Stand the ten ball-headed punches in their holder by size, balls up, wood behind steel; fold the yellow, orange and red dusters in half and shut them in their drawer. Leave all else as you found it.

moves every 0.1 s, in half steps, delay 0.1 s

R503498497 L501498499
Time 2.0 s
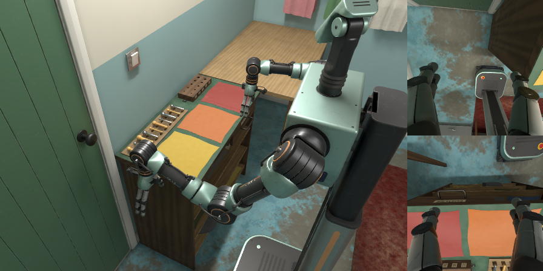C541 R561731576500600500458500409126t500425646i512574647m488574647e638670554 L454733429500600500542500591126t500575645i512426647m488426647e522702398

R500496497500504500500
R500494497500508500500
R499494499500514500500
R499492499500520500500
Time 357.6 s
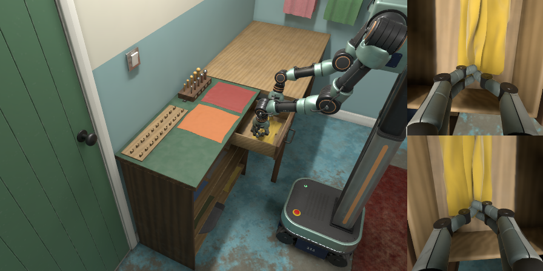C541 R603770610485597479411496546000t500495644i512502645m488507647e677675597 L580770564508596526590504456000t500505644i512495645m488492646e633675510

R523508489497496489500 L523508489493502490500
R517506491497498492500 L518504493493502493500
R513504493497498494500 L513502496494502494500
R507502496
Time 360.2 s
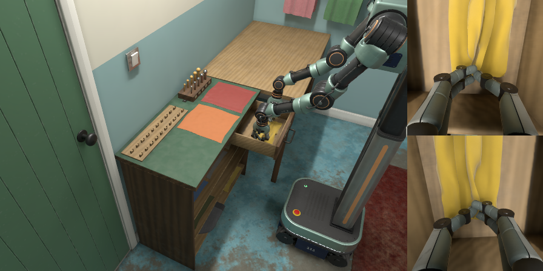C541 R603779610490598486411497545000t500495644i512502645m488507647e669671600 L581779563507598521590503456000t500505644i512495645m488492646e627672514

L501502501
R501500499501500501500
hold
hold
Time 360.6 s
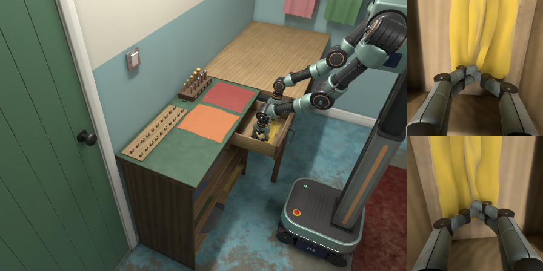C541 R603780610489599488411495545000t500495644i512502645m488507647e668671599 L581780563505598521590505457000t500505644i512496645m488492646e628672515

hold
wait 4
R504500499500502508500 L503498497
R507502499499502516500 L506498497499500499500
R510504499499502513500t500506497i500497499m500492497 L507498496
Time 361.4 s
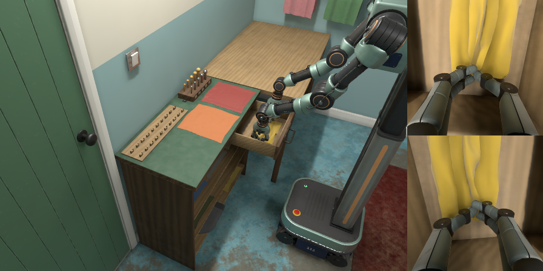C541 R602780610486598488411493545000t500495644i512502645m488507647e670672599 L581780563505598521590505457000t500505644i512496645m488492646e628672514

R504504499t500505498i500498499m500493497 L508496497499502496500i500501499
R503504500 L508498494497502494500
R500504500 L508498494496502493500
L510498493496502493500
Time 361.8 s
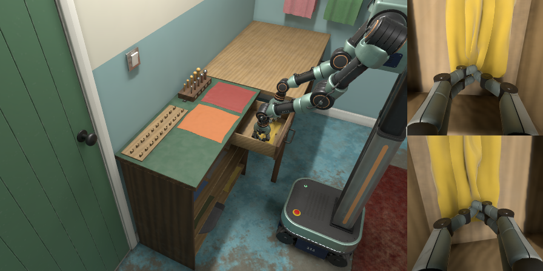C541 R604781610481597488412488546000t500495644i512501645m488507647e673673598 L582779563507598519590502456000t500505644i512496645m488492646e627672515

R504502499 L511498494497502494500
R508502497t500501499i500502500m500497498 L511498494496500496500
R511502494499500496500t500497500i500505501m500500499 L513498493494500494500
R511502494t500488501i500513502m500508500 L511496494496502493500
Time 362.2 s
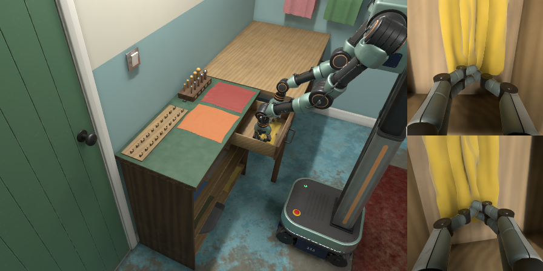C541 R603781610481597488412488546000t500495644i512502645m488507647e673673598 L584780561512598516589497455000t500505644i512496645m488492646e627672515

R510502496499498496500t500493502i500508502m500504501 L511498494497502494500
R510502496497498497500t500489501i500511501m500511501 L508498494497502494500
Rt500492501i500506500m500508501 L511498494
R508500497499500496500t500487500i500510500m500513500 L506496497497500497500
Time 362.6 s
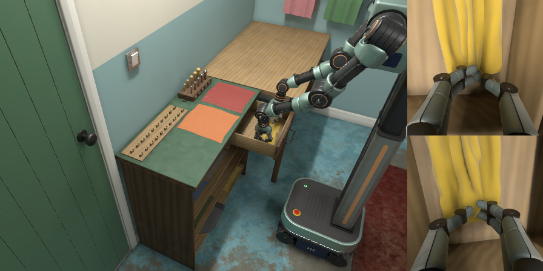C541 R605781609483598487412491546006t500488645i512511646m488511646e673673598 L586780560516598513588492454000t500505644i512496645m488492646e626671516

R508500497t500490501i500507500m500510501 L508500497
R508500494t500488501i500506500m500512501 L501498499499500499500
R508500494499500499500t500489501i500504501m500511501
R510502496t500490501i500503500m500509500
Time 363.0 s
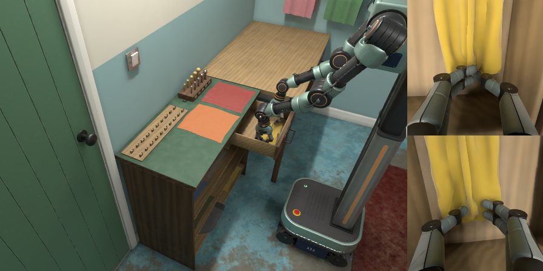C541 R606781609485598487411492546026t500478645i512520646m488522646e673673598 L587780560518598512588490454000t500505644i512496645m488492646e625671516

R508502497t500491501i500503500m500507500
R508502497500498497500
R510502496t500502500i500496499m500498500
Rt500511498i500491498m500490499
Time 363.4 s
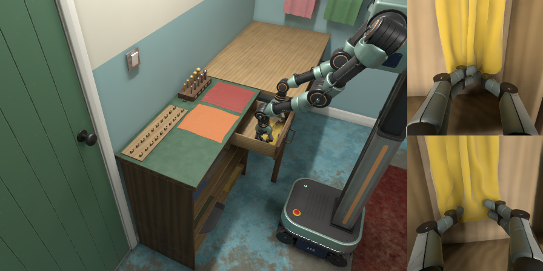C541 R606781608486598486411494546040t500471645i512524647m488531646e673673598 L587780560518598512588490454000t500505644i512496645m488492646e625671516

Rt500517495i500487496m500486497
Rt500515496i500489497m500486497
Rt500507499i500494499m500492499
Rt500500502i500498501m500497501
